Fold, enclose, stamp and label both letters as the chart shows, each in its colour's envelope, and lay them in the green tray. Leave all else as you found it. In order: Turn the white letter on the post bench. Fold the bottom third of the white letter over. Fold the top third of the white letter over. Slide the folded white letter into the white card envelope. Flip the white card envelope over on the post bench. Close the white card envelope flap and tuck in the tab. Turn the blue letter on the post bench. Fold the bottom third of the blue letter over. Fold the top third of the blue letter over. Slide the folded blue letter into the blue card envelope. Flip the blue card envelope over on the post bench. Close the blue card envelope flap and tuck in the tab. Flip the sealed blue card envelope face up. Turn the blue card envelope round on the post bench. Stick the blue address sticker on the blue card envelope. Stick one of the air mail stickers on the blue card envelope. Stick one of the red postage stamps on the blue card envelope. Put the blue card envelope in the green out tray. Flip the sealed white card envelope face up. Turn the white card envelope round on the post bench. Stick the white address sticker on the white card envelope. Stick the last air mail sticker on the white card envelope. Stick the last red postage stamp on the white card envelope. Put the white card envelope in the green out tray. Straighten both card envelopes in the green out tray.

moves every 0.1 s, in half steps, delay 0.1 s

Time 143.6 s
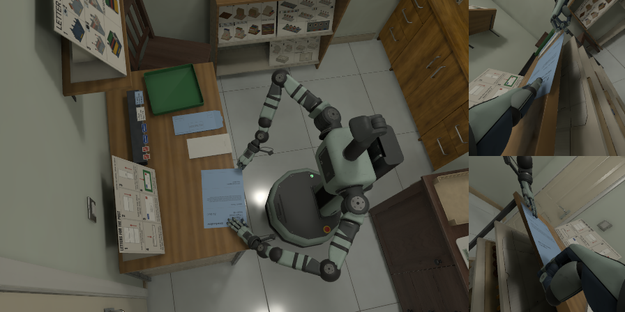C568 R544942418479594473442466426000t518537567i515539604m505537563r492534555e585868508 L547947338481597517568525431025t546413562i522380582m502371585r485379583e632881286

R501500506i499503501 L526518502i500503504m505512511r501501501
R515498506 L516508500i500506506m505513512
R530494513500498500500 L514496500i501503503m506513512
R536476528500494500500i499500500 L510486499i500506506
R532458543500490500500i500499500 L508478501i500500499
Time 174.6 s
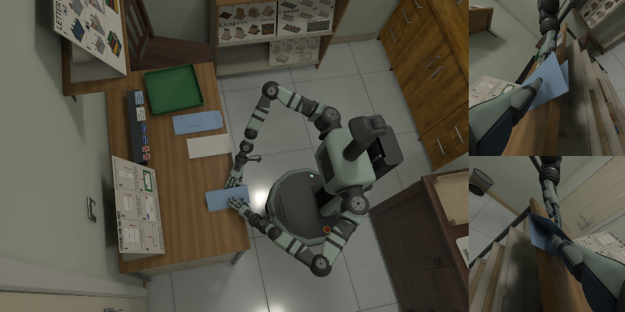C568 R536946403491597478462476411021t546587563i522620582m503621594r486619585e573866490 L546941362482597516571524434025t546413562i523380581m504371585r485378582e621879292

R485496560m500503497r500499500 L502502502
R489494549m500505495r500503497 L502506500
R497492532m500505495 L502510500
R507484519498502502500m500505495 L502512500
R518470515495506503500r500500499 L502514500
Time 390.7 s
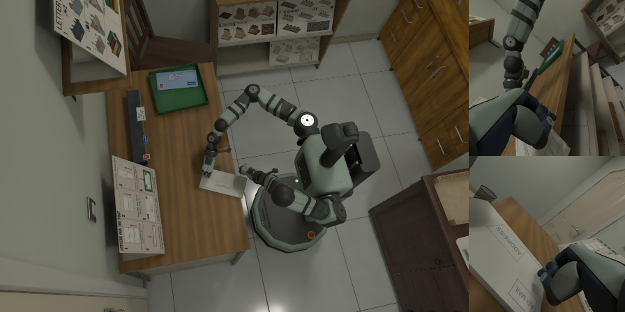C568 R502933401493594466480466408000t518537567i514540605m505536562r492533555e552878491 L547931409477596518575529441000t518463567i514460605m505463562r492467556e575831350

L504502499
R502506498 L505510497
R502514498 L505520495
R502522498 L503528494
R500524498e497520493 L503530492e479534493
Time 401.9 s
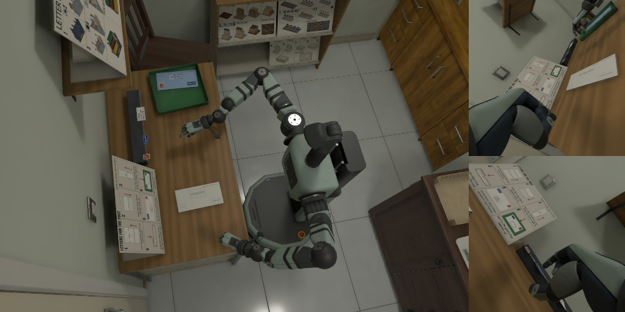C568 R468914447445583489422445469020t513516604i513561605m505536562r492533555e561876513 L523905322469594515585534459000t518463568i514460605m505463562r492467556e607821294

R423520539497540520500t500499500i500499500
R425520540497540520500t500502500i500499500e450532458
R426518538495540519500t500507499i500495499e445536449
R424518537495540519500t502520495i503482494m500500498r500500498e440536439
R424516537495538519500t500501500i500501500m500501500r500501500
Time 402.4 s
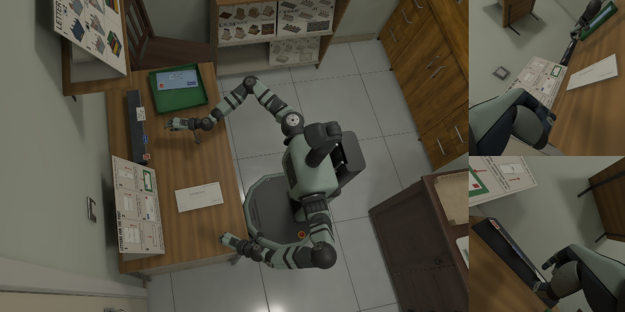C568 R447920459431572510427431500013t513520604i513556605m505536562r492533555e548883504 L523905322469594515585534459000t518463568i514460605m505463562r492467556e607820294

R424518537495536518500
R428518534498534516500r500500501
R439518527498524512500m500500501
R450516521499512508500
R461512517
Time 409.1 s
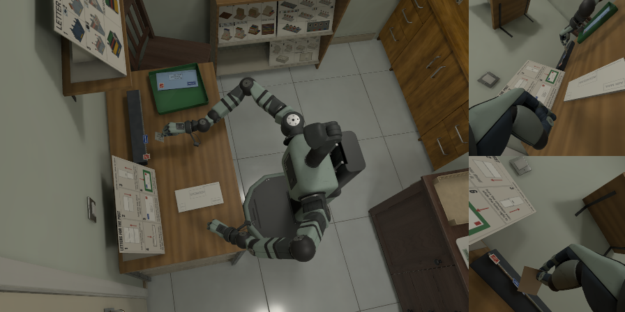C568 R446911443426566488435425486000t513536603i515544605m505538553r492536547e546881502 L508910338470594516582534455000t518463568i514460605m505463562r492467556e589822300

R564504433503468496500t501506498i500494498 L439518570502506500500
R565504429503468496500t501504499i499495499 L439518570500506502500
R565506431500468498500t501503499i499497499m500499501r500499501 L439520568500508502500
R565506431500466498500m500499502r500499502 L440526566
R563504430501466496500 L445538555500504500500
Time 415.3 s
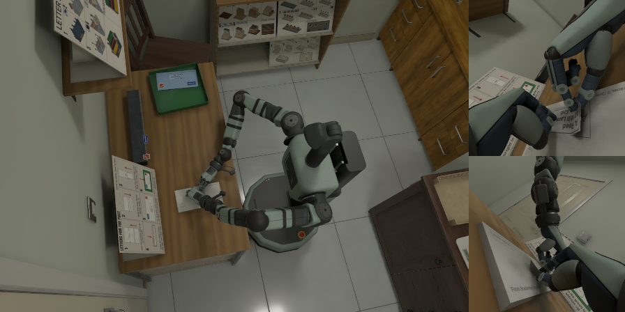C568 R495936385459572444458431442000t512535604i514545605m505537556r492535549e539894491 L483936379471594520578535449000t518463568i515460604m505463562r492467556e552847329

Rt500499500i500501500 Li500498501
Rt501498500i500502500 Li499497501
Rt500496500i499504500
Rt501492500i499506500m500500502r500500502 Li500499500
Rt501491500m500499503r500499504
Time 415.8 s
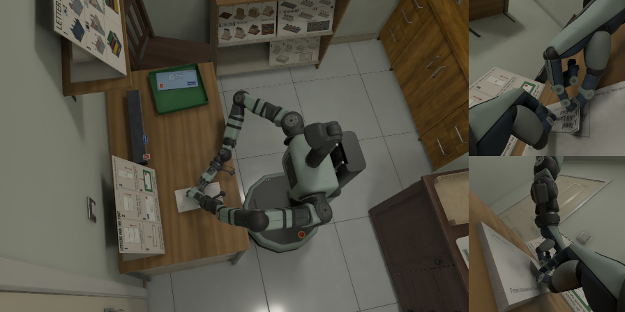C568 R495936385459572444458431442000t512533603i513548605m506537556r492535550e539894490 L483936379471594520578535449000t518463567i515460604m505463562r492467556e552847329

Rt501490501m500499503r500499504 Li500498501
Rt501490501i500502500m500500504r500499504 Li500499500
R504500503t501489502m500499503
R504500503t501489502m500500502 Li499498501
Rm500500502 Li499499500
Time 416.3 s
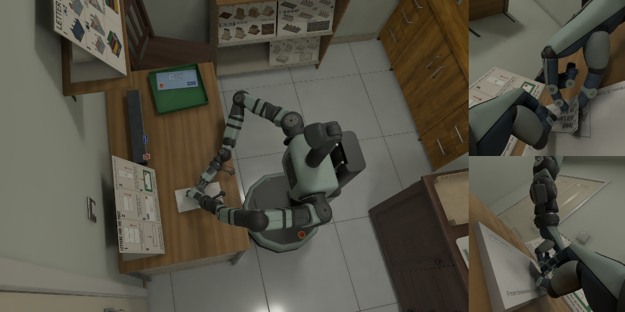C568 R495935385459572443458430442003t513528603i513552605m506536561r492533555e539893490 L483936379471594520578535449000t518463568i515461604m505463562r492467556e552847329

R504500501t500490503
R504500501t500490503 Li499497501
R502500500 Li499498501
R502500500t500491502
R504500503 Li499498501
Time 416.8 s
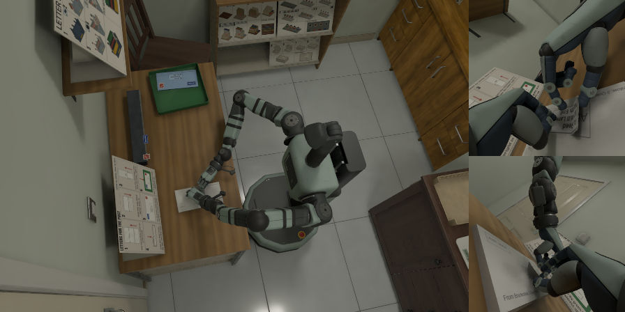C568 R495934385459572443458430442007t513525605i513552605m506536563r492533555e539893491 L483936379471594520578535449000t518463568i514460605m505463562r492467556e552847329

R509502507
R514504512
R520502517t500494501
R523496520500504500500 Li499497501
R523480522500514502500t500495500e519506521
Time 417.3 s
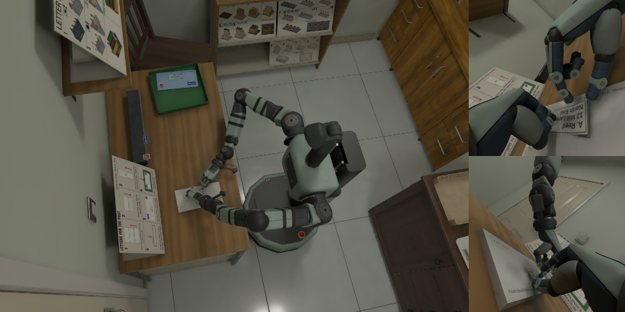C568 R498934388459572444458430442009t513523605i513552605m506536563r492533555e541892493 L483936379471594520578535449000t518463568i514460605m505463562r492467556e552847329

R519462523497524504500t500498500 L505508497
R500448530497530504500t500504499 L505496497
R476446539497532504500t500506499 L506482499
R461446547495530503500t500506499 L521480507i499500500
R459450548495528503500 L537492511i500502499
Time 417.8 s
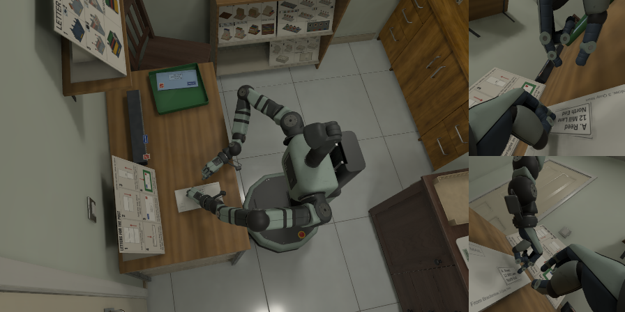C568 R497922397445569454447428455009t513523605i513552605m506536563r492533555e545892498 L484934379472594519579534448000t518463568i514457605m505463562r492467556e553845329

R461454547497526504500 L529512508
R464460541498524502500 L512522502
R470470528500518502500 L506502499i500501500
R481480517500512502500 L512478502i499497501
R493490509 L527480510i500501500
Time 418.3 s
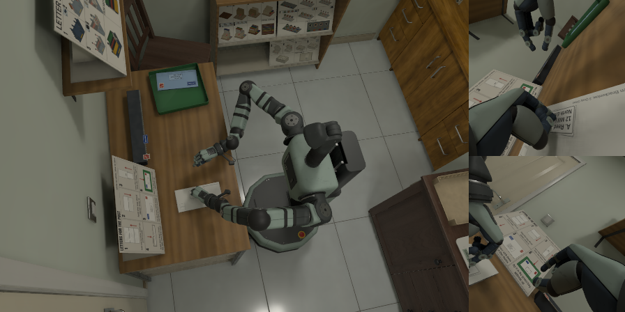C568 R486912409434567466440426469006t513525605i513552605m506536563r492533555e547887502 L490934381472594519579534448000t518463568i514459605m505463562r492467556e554842329

L540494514i500501500
L533514511
L514522504
L504504499
L505474495
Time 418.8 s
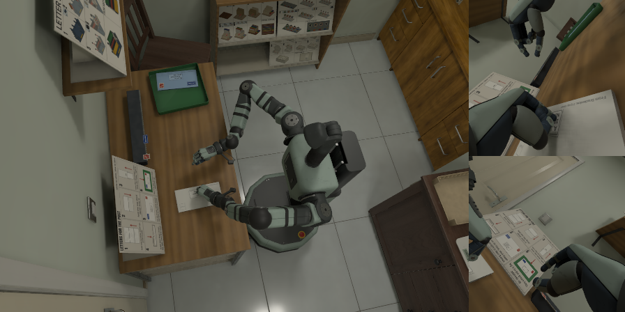C568 R485911409434567466440426470006t513525605i513552605m506536563r492533555e547887502 L495936383471594519579534448000t518463568i515461604m505463562r492467556e554842330

L514446486e525462479
L522428473
L527426466
R502498498500502500500 L527434466
L522450475
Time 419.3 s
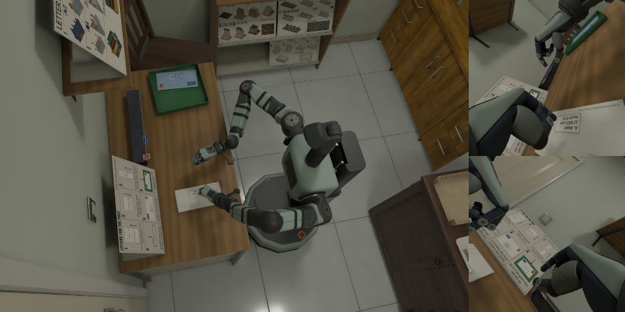C568 R486911409434567466440426469006t513525605i513552605m506536563r492533555e547886502 L500920377471594519578534448000t518463568i515461604m505463562r492467556e562831325

L514466484
L507482491
hold
hold
hold
R487502506500508502500t500496500i500505500e497512493
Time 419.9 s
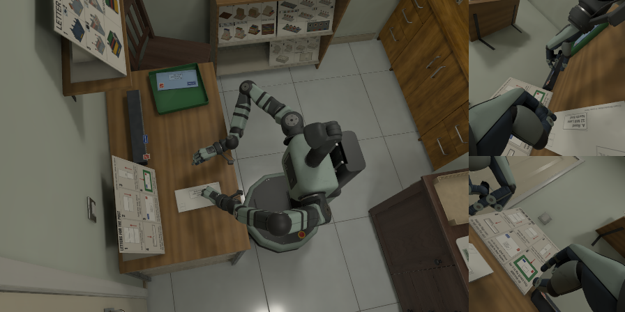C568 R485911409434567466440426470006t513525605i513552605m506536563r492533555e547887501 L502914374472594519579534448000t518463568i515461604m505463562r492467556e569824322

R469508516500516502500
R448514527502526502500
R430516534500536502500i499502500
R424520537500540502500
R421520539500542502500
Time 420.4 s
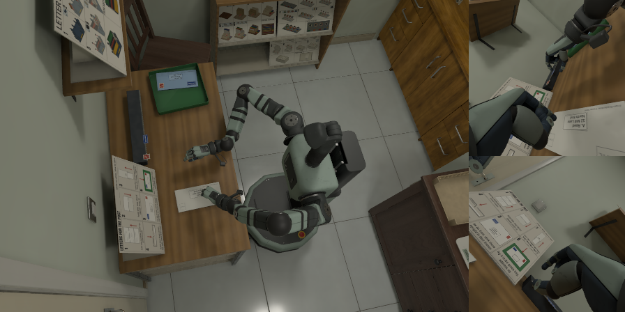C568 R472915416427566482436425484013t513522605i513557605m506536563r492533555e542891494 L502914374472594519579534448000t518463568i515461604m505463562r492467556e569824322

R419520541499544504500e470528443
R417520540501544504500e469528437
R417520540502544502500e469524433
R418516538499542504500e474522431
R418518538499540504500e477524426
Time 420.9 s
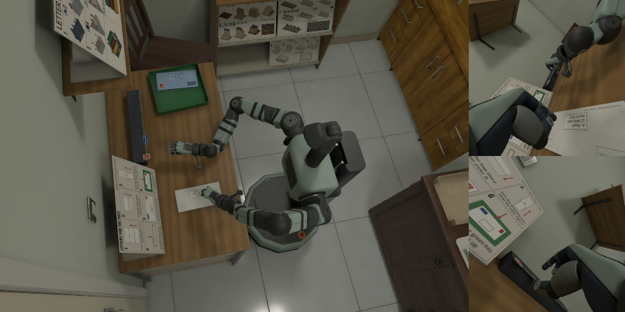C568 R449921429424564512436423510013t513522605i512557605m506536563r492533555e534898478 L502914374472594519579534448000t518463568i515461604m505463562r492467556e569824322

R420518537499538504500e481524422
R433518533500528502500e488522433
R446518526500514500500e495520453
R459516520
R472514514500502500500 L504498501
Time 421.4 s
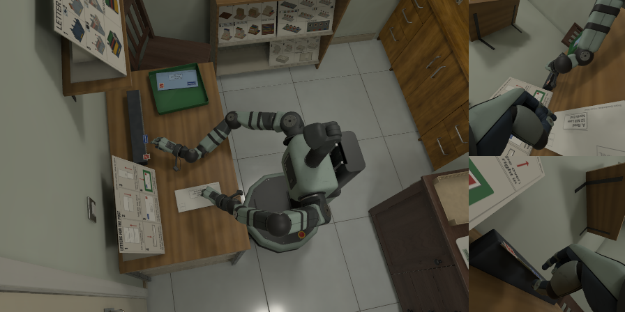C568 R430927438429563530442422525013t513522605i512557605m506536563r492533555e531903464 L502914374472594519579534448000t518463568i515461604m505463562r492467556e569824322

R487508506
R498500502
hold
hold
hold
hold
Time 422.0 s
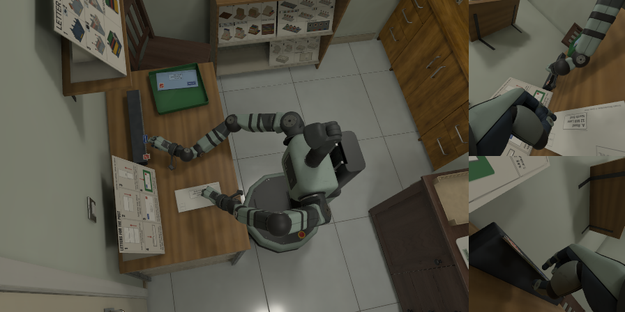C568 R427929440429563531442423526013t513522605i512557605m506536563r492533555e531903462 L502914374472594519579534448000t518463568i515461604m505463562r492467556e569824322

R502494498
hold
hold
R504498501
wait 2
R498498502
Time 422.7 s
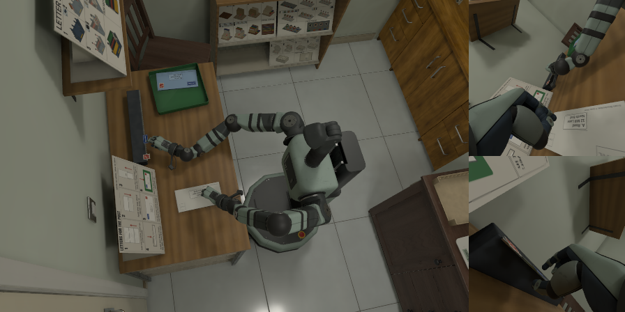C568 R427928440429563531442423525013t513522605i512557605m506536563r492533555e531903462 L502914374472594519579534448000t518463568i515461604m505463562r492467556e569824322

R491498505
R487496506
R485496508
R487498508
R491498505
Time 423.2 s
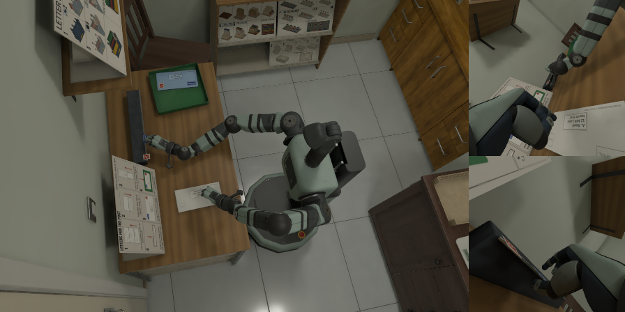C568 R423928441429563531442423525013t513522605i512557605m506536563r492533555e530903460 L502914374472594519579534448000t518463568i515461604m505463562r492467556e569824322

hold
R502498500
R502498500
hold
Rt500503500i500499500
Rt500506500i500496500
hold
Rt500505500i500496500
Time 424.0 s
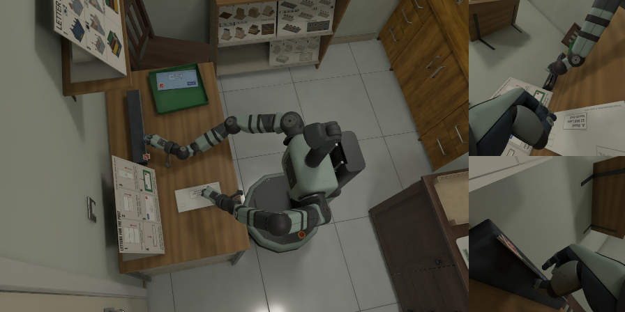C568 R422928442429563531442423526008t513525605i512555605m506536563r492533555e530903459 L502914374472594519579534448000t518463568i515461604m505463562r492467556e569824322

Rt500505500i501496500
Rt500505500i501496500
Rt500505500i501496500
Rt500505500i500496500
Rt500505500i500496500
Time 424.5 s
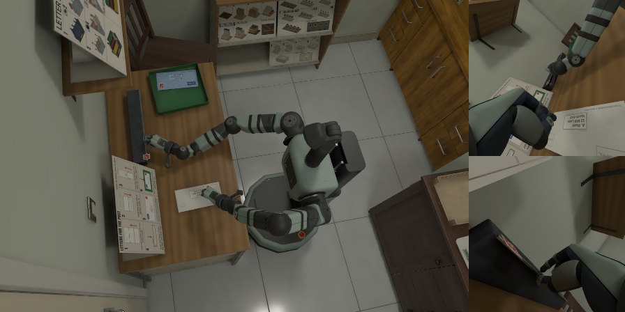C568 R422928442429563531442423526000t513531605i514550605m506536563r492533555e530903459 L502914374472594519579534448000t518463568i515461604m505463562r492467556e569824322

Rt500505499i500496500
Rt500501499
Rt501505498i501496498m500500499
Rt501508497i502492497m500500497r500500498
hold
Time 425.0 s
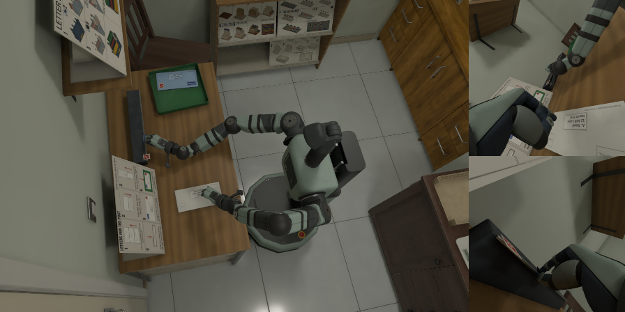C568 R422928442429563531442422526000t513534604i513547606m506536563r492533555e530903459 L502914374472594519579534448000t518463568i515461604m505463562r492467556e569824322

Rt500508497m500500497r500500497
R504496501m500500497
R502488500t501506498i500494498r500500498
R500480502t501503499i500496498m500500497r500500498
R499474506i500497499
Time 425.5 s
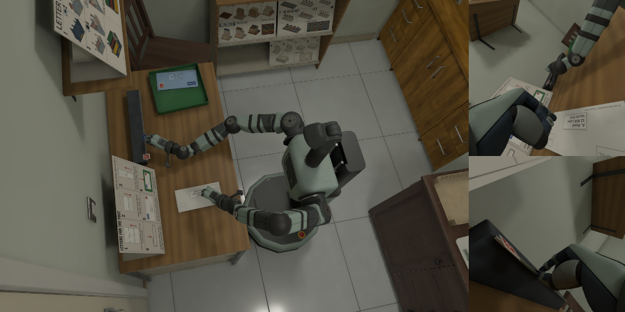C568 R422927442429563531442423525000t512537604i514546605m506537558r492533552e530902460 L502914374472594519579534448000t518463568i515461604m505463562r492467556e569824322

R498468512r500501499
R498464512
R499462510
R504456503500496500500
R515458494502492500500e504492527
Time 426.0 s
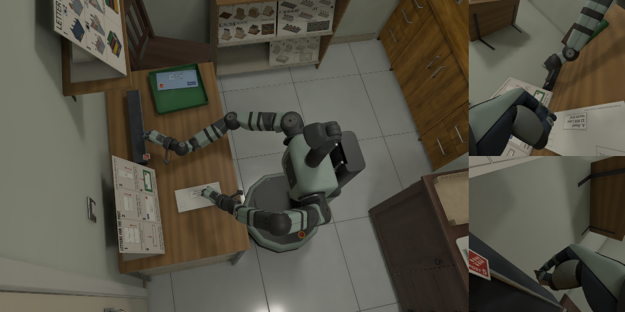C568 R421918444429563531442423525000t512536604i514546605m506537556r492534550e529898465 L502914374472594519579534448000t518463568i515461604m505463562r492467556e569824322

R540476478502482500500
R564496461500472498500
R578504451501466496500
R583506445503464496500t502504499i500495498r500501499
R583508443502462498500t502505499i500494498m500501499e529504551
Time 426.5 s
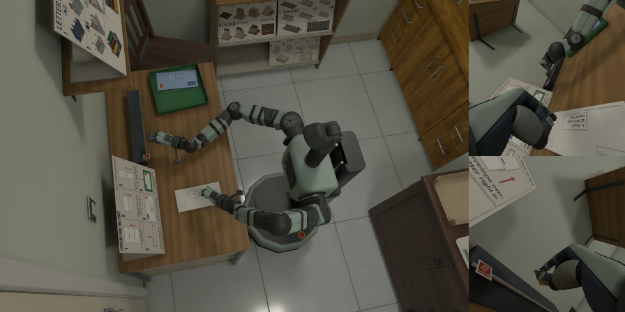C568 R434915435425564515437423511000t512536604i514546605m506537556r492534550e535897481 L502914374472594519578534448000t518463568i515461604m505463562r492467556e569824322

R583508443500462498500t502506498i501493497m500501498r500501498e528506545
R583508443501462496500t502508497i501492497e526502540
R581506443503462496500t503509497i502491496m500500498r499501498e523498536 L503500496
R581506443503462496500 L510500487
R581508445501462496500 L520502473
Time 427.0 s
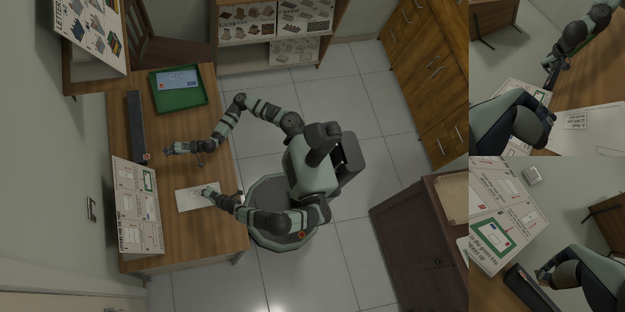C568 R454916420425566491435425489000t513537604i514545605m506538554r492536548e541897491 L502914374472594519578534448000t518463568i515461604m505463562r492467556e569824321

R581506443500462498500t502508497 L531504456
R581506443500462498500 L539508443
R581506443503462496500t501506497i500492497 L537520439
R581506443503462496500t501505498i500494498e511502510 L530536446
R579508445501462496500t501502499i500497499e509504507 L508550471
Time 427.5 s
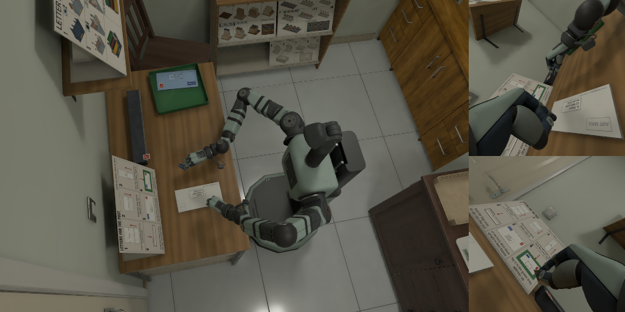C568 R478918403436569465442427463000t513537604i514545604m506537553r491536547e546895497 L510918361471594519578535448000t518463568i515461604m505463562r492467556e574827308

R577508445501462496500m500500501r501499501 L488554498
R575506446500462498500m500500502r501499502 L482544512
R579506447500462498500 L488528510
R581504445502462498500 L497512506
R581506443503462496500
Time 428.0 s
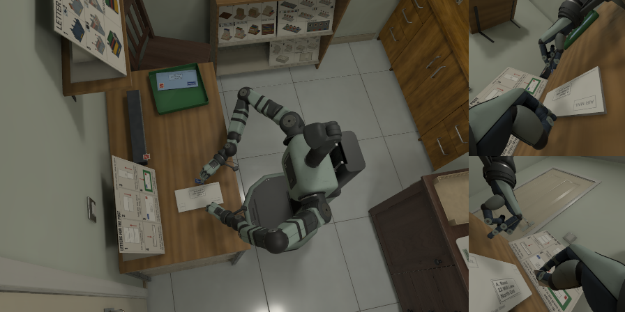C568 R500921387454570446456429445000t513536604i514546605m506537555r492535549e545895496 L508929360472594519578534448000t518463568i515461604m505463562r492467556e567836308

R573512446501466496500
R564518453500470498500e487514478
R541522472500480498500e494518483
R518526488
R504518499500498500500
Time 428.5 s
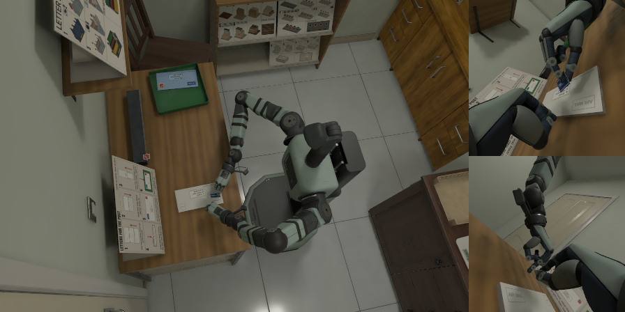C568 R515925375471572437470430435000t513536604i514546605m506537555r492535549e542897493 L508929360471594519578534448000t518463568i515461604m505463562r492467556e567836308

hold
hold
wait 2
R502500500
R502502500
hold
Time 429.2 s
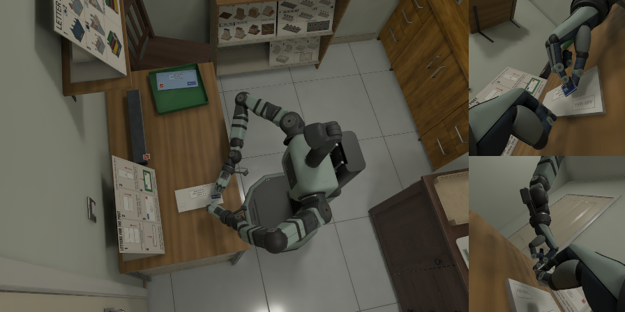C568 R516927375472572437470430435000t513536604i514546605m506537555r492535549e543899492 L508929360471594519578534448000t518463568i515461604m505463562r492467556e567836308

hold
hold
R499508494500494500500
R497520490500488500500
R499524490500488500500
R501524494500492500500
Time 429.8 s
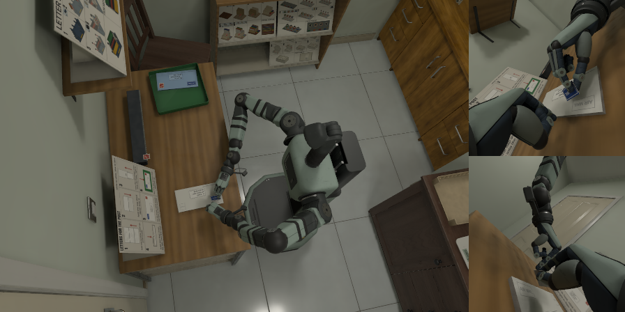C568 R515930374475572435474430433000t513536604i514546605m506537555r492535549e542899490 L508929360471594519578534448000t518463568i515461604m505463562r492467556e567836308

R502520498 L502498500
R504516503
R503514505
R503512505
R502508502
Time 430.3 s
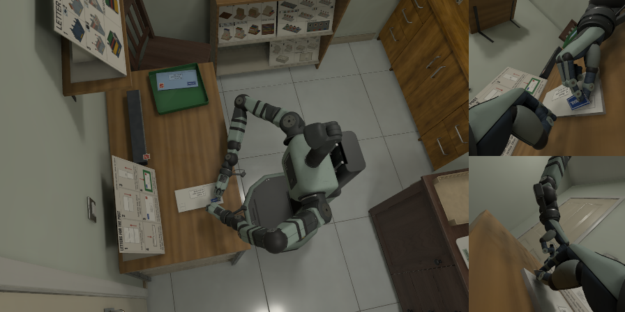C568 R516935374477572434476430432000t513536604i514546605m506537555r492535549e542901490 L508929360471594519578534448000t518463568i515461604m505463562r492467556e567836308

R502502500
hold
hold
L502504514
L502508529
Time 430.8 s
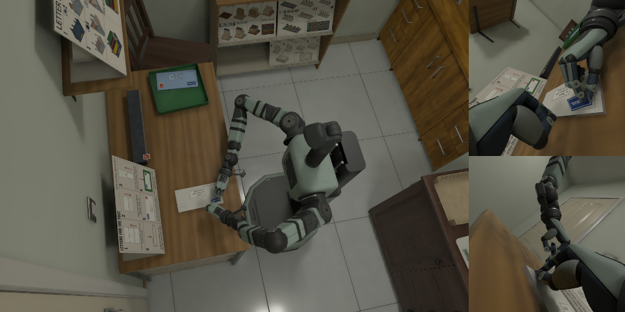C568 R516936374477572434476430432000t513536604i514546605m506537555r492535549e542901490 L508929360471594519578534448000t518463568i515461604m505463562r492467556e567836308

L502512541
L503516545
L503520537
L502524525
L503526510
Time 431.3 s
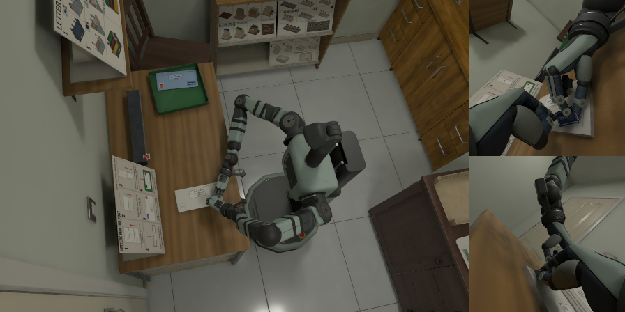C568 R516936374477572434476430432000t513536604i514546605m506537555r492535549e542901490 L508934371472594519578534448000t518463568i515461604m505463562r492467556e560840316

L504524503
L504518499
Rt501506498i501495498m500500501
Rt501507498i501494498 Li500498501
Rt500508498i501493498m500500499r500500499
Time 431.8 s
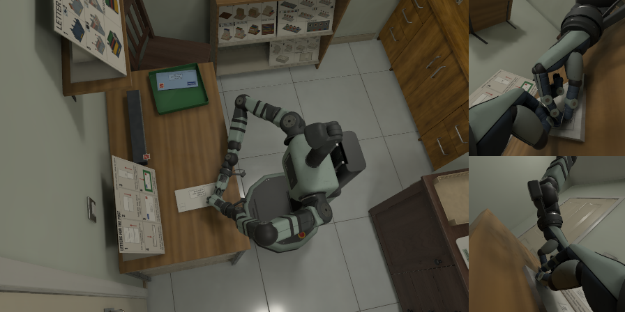C568 R516936374476572434476430433000t514535604i514546605m506537555r492535549e542901490 L508936372471593520578536449000t518463567i515461604m505463562r492467556e559842316

Rt500506498i501494498 Li500497501
Rt500502499i500498499m500500499 L502514498496502497500i499497501
Rt500499500i500500499m500500501r500500501
Rt500499500i500501500r500500501 Li499496501
Rt500498500i500501500
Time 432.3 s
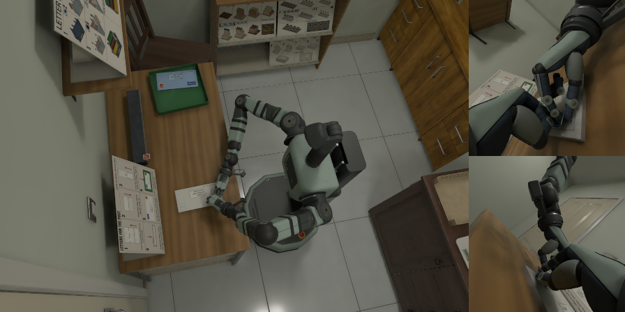C568 R516936374476572434475430433000t514535604i514547605m506537555r492535549e542901490 L508936372471594520578535448000t518463568i515461604m505463562r492467556e559841316

Ri500501500
Rt501495500i500503500
Rt501493500i500504500
Rt501492501i500504500
Rt501492501i499502500 Li499495502
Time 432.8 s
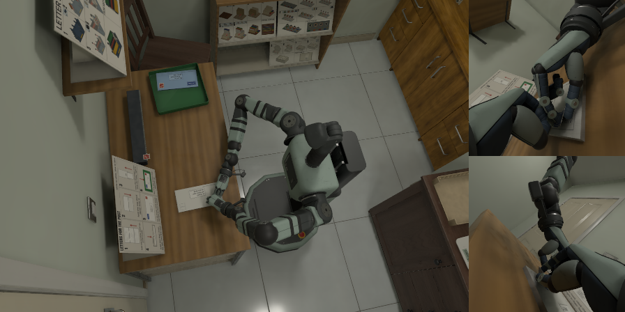C568 R516936374477572434476430433000t513533603i513551605m506537556r492535549e542901490 L508936372471594520578535448000t518463568i515461604m505463562r492467556e559842316

Ri499499500
Rt502492502i500498500
R500500502 L503514496i499495501
Rt501492502 Li499496501
R500500502t501492502i500499500 Li499497501
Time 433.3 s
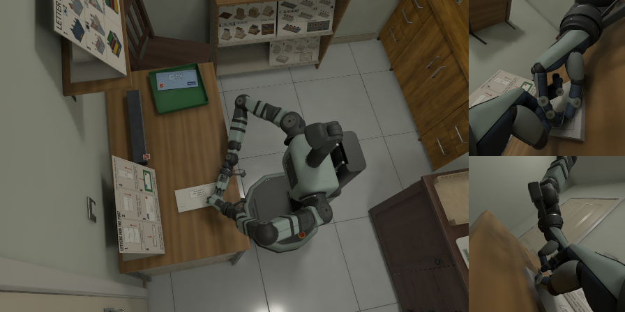C568 R516935374477572434476430433001t514530603i513551605m506537556r492535549e542901490 L508936372471594520578535448000t518463567i514460604m505463562r492467556e559841316

Li499496501
R500500500 Li499497501
R500498500
R500498502
R507498507 Li500498501
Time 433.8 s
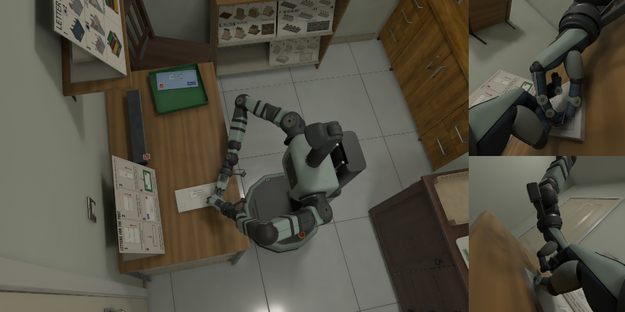C568 R516935374477572434476430432004t514528604i513550605m506537556r492535549e542901490 L508936372471594520578535448000t518463567i514460604m505463562r492467556e559841316

R517500511 Li499497501
R522498513500502500500t499496501 Li500498501
R524492516500508502500t499497501 Li499496501
R524474516498524502500e522518515
R517456519498538502500t499501500i500501500m500500502r500499502 L502510498
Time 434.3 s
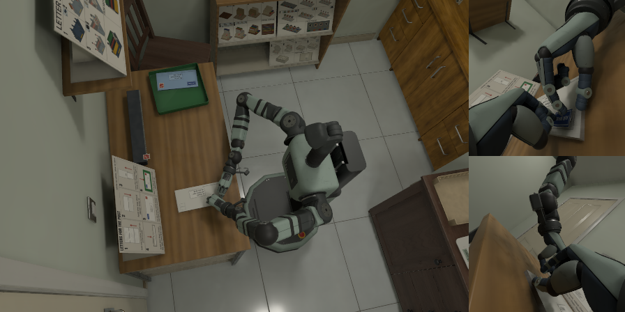C568 R521933377473571436473430434008t514524605i513550605m506537556r492535549e546902494 L508936372471594520578535448000t518463567i514460604m505463562r492467556e559842316

R492454529498542502500t499502499m500499503r500499504 L502496498
R462458537497540504500t499502499i500502500m500499503r500499504 L506482499i499495501
R444460540495538503500m499500504r500499504 L521480507
R439462544495536503500m499499503 L539490512i500499500
R435462545497534504500m500500502 L533510509i500501500
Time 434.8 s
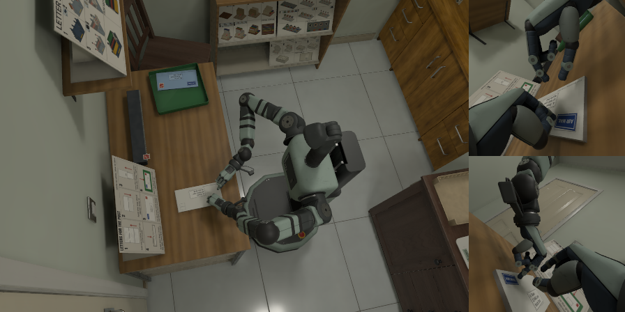C568 R514923385452569446454428448006t513526605i513552605m506536559r492534553e548904495 L510934372472594519578534448000t518463567i514459605m505463562r492467556e561838316

R435462543498534502500m500500502 L516522502
R436466539498532502500e495498495 L506506499
R444470534498528502500 L505474497
R459476528500522502500 L512448486
R475482519500516502500r500500501 L522430475
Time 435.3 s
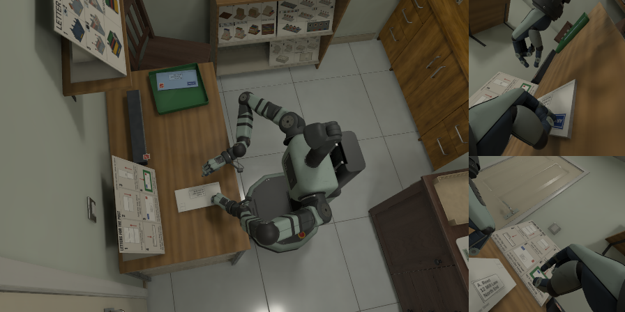C568 R495913398436568463441426467006t513526604i513552605m505536562r492534555e547902495 L515932373472594519578534448000t518463567i514460605m505463562r492467556e563835315

R491490507 L529426468
R500498500 L529432468502500500500
L522448473
L515466482
L507482491
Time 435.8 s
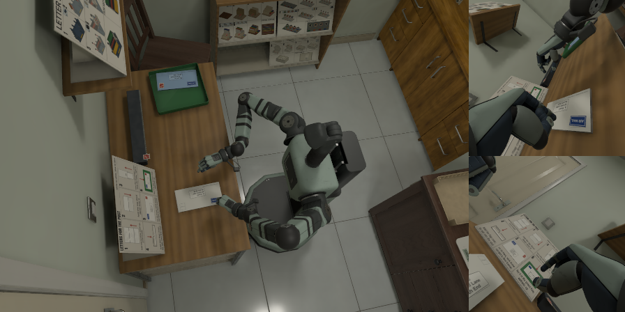C568 R492911400434567466440426469006t513526604i513552605m505536562r492534556e546902494 L521915365471594519578535448000t518463567i514460605m505463562r492467556e579822309

hold
hold
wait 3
R504498499
hold
hold
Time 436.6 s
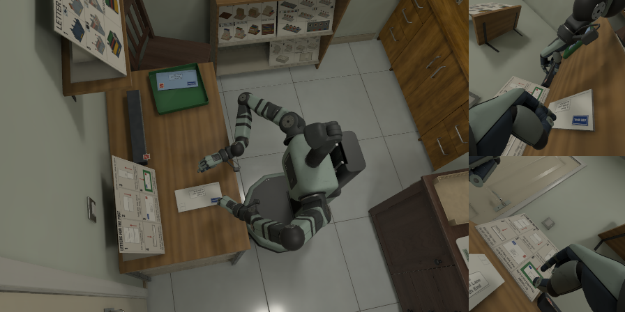C568 R492911400434567466440426469006t513526604i513552605m505536562r492534556e546902494 L521914364472594519578534448000t518463567i514460605m505463562r492467556e580822309

hold
R487504504500508500500t500496500i499505500
R466508509500516502500
R443514514500526502500t500496500
R428518520500534500500
R418518522500536500500e478530440
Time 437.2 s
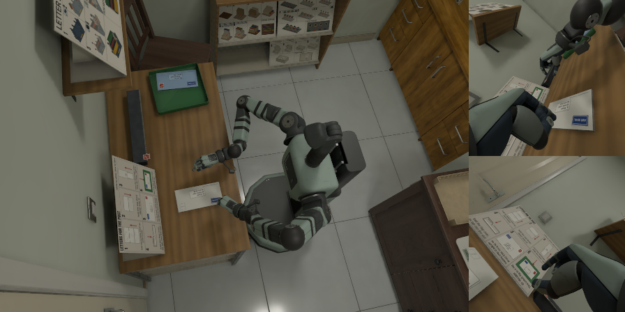C568 R483914403430567476437426479012t513522604i513557605m505537562r492534556e543907486 L521914365472594519578534448000t518463567i514460605m505463562r492467556e580822309

R414518522500538502500
R414520524500540502500
R412518523500540502500
R412518523500540502500e477510420
R412518523500540502500e480510414
